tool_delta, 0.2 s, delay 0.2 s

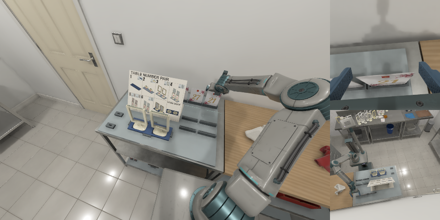R 363 570 678, 19 76 62, 95 0 -30, 110. Base. Camera 747, 0 75 66, 100 0 0

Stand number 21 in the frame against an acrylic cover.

R498500502 B500500500
